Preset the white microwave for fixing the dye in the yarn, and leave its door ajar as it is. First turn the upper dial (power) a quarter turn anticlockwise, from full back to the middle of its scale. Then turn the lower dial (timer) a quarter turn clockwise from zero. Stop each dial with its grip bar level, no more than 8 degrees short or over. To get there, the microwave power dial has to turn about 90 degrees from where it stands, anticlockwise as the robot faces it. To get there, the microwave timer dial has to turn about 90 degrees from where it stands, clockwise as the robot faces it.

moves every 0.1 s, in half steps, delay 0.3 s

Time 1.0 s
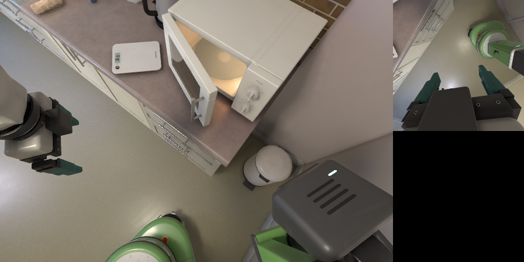C569 R439601275500600500526500404094e445573199

hold
R507502503501496498500
R520508508500492494496
R541516515501486487500
R562524523500478478497e499512513
R573528528500474474500e500512511
R577528529501472472496e497524514
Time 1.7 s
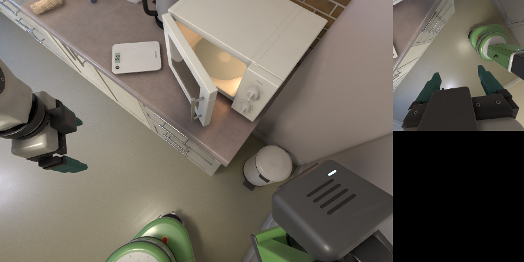C569 R443603277505600501532499405090e444576200

R578530530501474470500e492542514
R579530528501476470497e492546514
R577528527500476468500e493550517
R577528527500476468497e494554515
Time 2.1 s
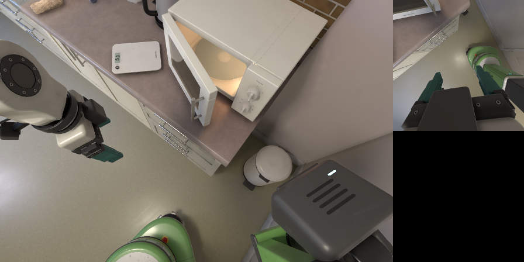C569 R461610284526596504550490414080e444581203

R577526529500478468500e495558513
R576526527500478468496e496554509
R574526526500478468500
R574526526498480467496
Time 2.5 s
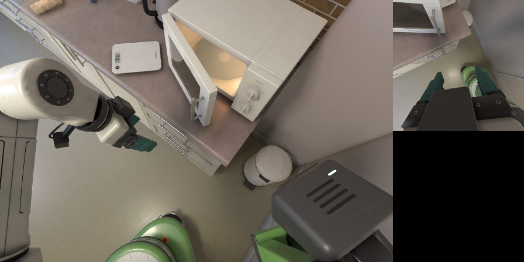C569 R476615289544590509559479422077e442591206

R573524528498480467500
R571524527500480468496e502560505
R569522526500478468500e503562497
R568522524498478467496e506564500
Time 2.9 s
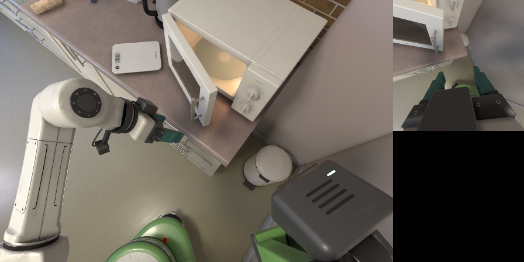C569 R493621295563575517564461434066e442604208

R568522524498478467500e509570499
R566522525500478468500e512570498
R564520524500478468500e514568497
R562518523500478468500
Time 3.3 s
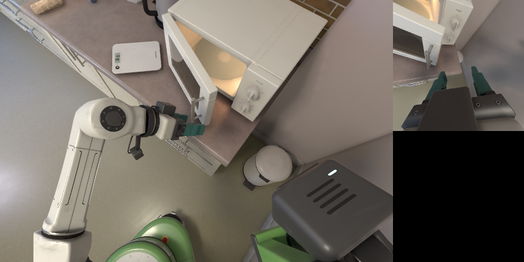C569 R506626299575561526563448443061e444617208

R558518522500476470500
R556518523500476470500
R554516522501474470500e522562489
R552518521501474470500e522558488
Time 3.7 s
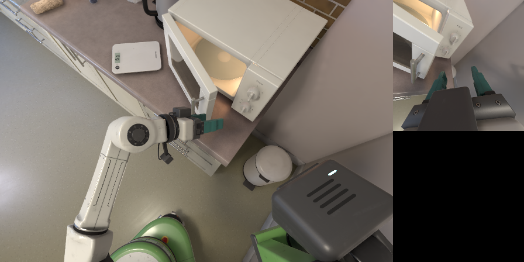C569 R519630304581544539558433453061e447632207

R548516520501474472500
R546514519501474472500
R544512518499474471500
R542512519500474470500
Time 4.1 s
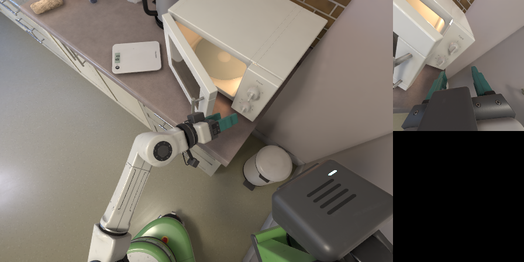C569 R531634309579524556549421465061e452644205

R540514519499476471500
R540514519497478471500e516520504
R534512516496480472500e507506509
R530508512496484477500
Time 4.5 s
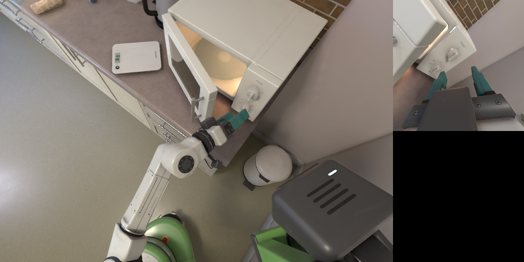C569 R539636313573511568539412473061e457654204

R522506509496490483500
R513504505497494490500
R505502504498498495500
R502500501
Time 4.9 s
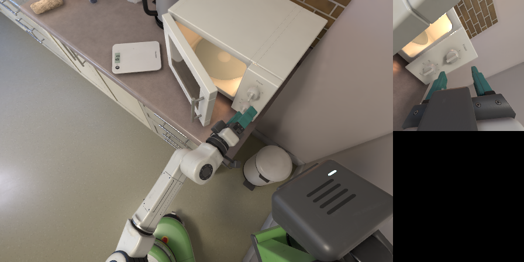C569 R546638316565501576525405479061e458654207

hold
hold
R499500502
R501502513496498494500
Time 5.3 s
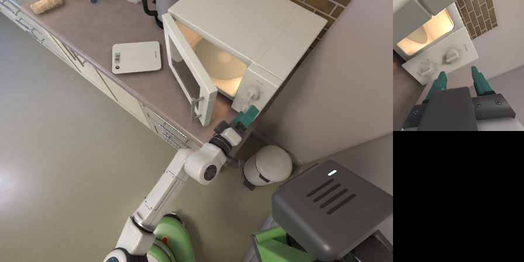C569 R546639316565500576524405480061e458653208

R502502527491498490500
R506504539487500484500
R507506546484500481500
R511506546483498478500
R512502544483498478500
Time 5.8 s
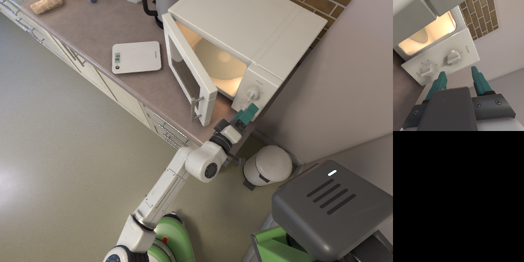C569 R547639320564500577519403484061e460654211

R513502536486498481500
R514502529490498487500
R511500520
R509500515498500499500
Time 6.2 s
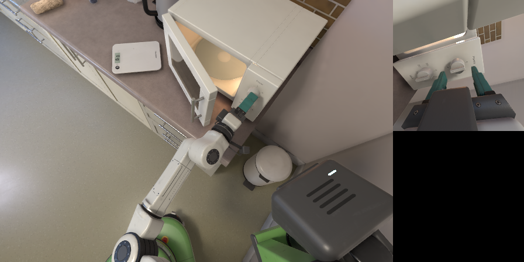C569 R549640329564500577504400497061e465656219

hold
hold
hold
hold
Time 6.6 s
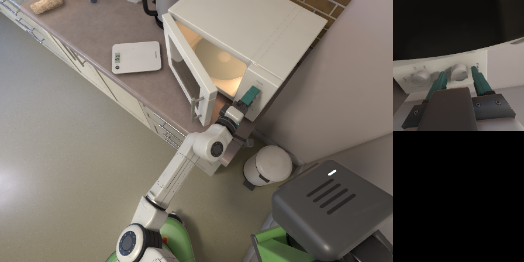C569 R552640333563500577500400500061e466654222

R499498502500500500487
R499498502500498500460
R499498502500498500460
R500498500500500500460
R500500500500500500460
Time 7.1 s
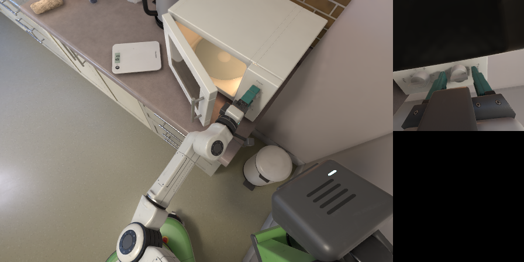C569 R551640334563500578500400500054e466653223

R501500498500500500460
hold
R500500500499500497500
R500500500492500488500
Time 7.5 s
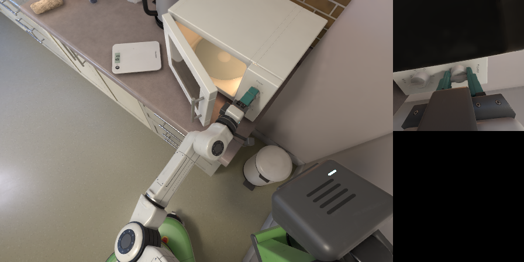C569 R551640334563500578500400500039e465653223

R500500500482500475500
R501498498464500455500
R501498498450500436500
R500498500442500426500
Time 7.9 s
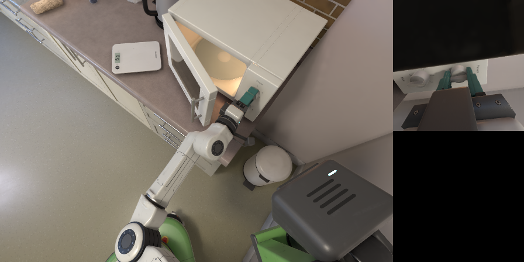C569 R551640334563500578492401507039e465653223

R500498500441500424500
R500498500439502423500
R500496500439502423500
R500496500443502429500
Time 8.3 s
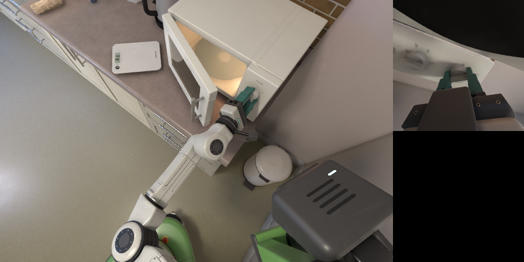C569 R551641334563500578443432546039e464651223

R500496500450502438500
R500496500463502454500
R499496502475502470500
R497496501488502487500
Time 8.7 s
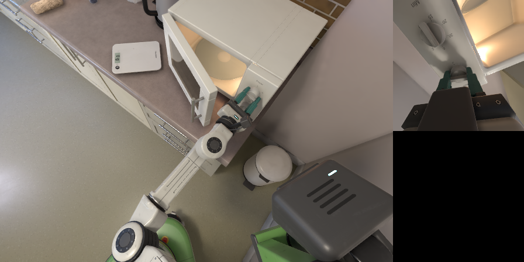C569 R552641334563500578423483562039e464651223

hold
hold
R497496501502502501522
hold
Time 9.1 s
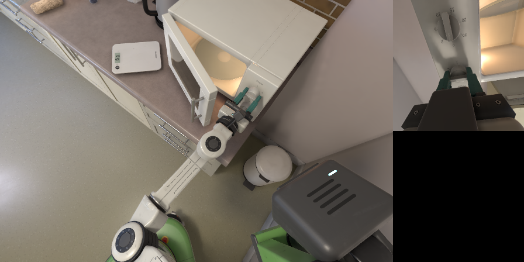C569 R552641333563500578422501562039e464651223

hold
hold
hold
R503500499
R501502498
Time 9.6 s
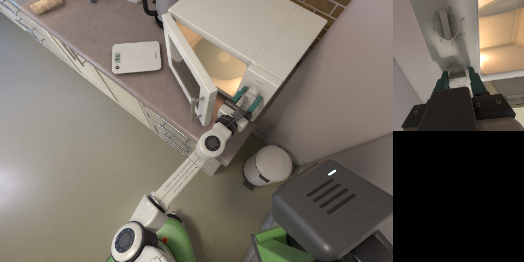C569 R551640334563500578422501563057e464651223

R499512497499500502500
R496526494498500504500
R495546491497500503500
R495562491494500504500
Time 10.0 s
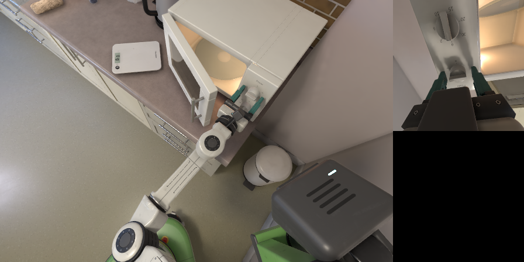C569 R551642333563501578422500563061e464652222

R497572497494500504500
R501570503494500504500
R505560504496500505500
R506546507496500505500
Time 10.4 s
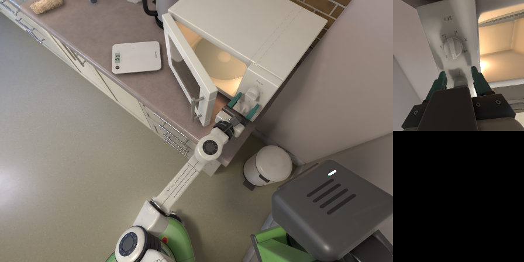C569 R550653332563504578422500563061e466657218

R504532506
R505520504
hold
R500502500
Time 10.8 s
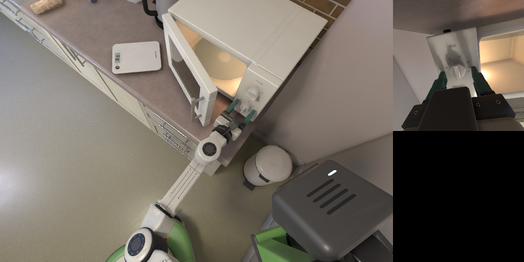C569 R551663333563508577422500563061e470662218

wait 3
R500498500500500500488
R500500500500500500460
R500500500500500500460
R500500500500500500460
R500498500500500500460
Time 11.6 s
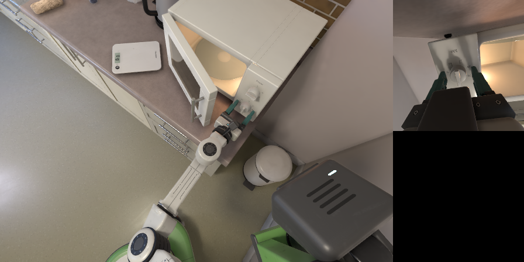C569 R551665334563508577422500563061e471663217

R500500500500500500460
R500500500500498500460
hold
hold
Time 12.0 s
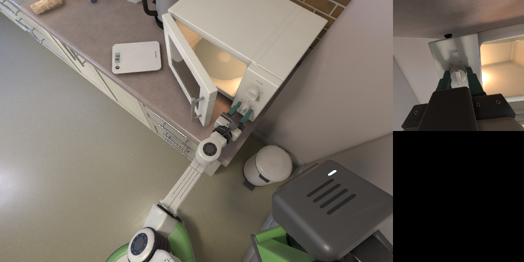C569 R552665334563508577422500563039e471663217

R497500501501498503500
R497500501508500512500
R497500501518502525500
R497500501536504545500
R499500502550508564500
R500500500558510576500
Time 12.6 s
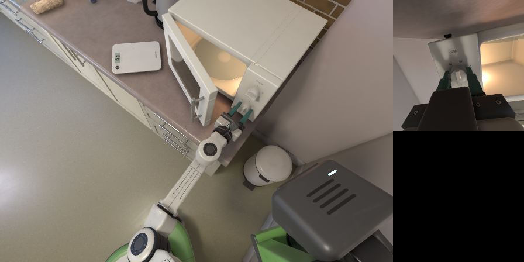C569 R552665334562508578423490563039e471663217

R500500500559512578500e506506500
R500500500558514580500
R500500500558512580500
R500500500555512577500
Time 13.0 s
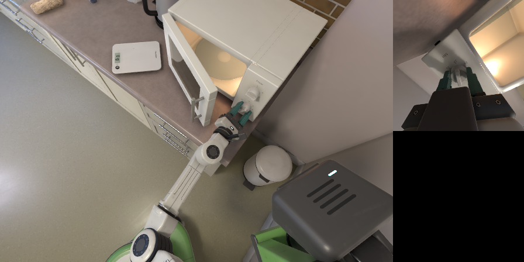C569 R551665334561507579439440552039e474666216

R500500500547510569500
R502500501533508550500
R502502501520504534500
R502502501508504518500
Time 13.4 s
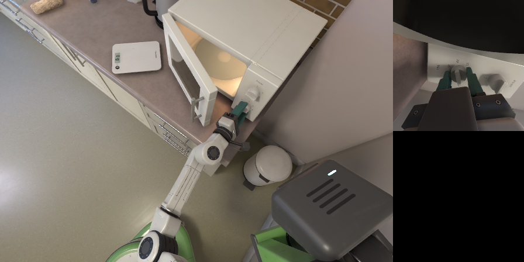C569 R551665334562506578484403520039e478671214

R502502501501502509500
hold
hold
R502502501497502503522
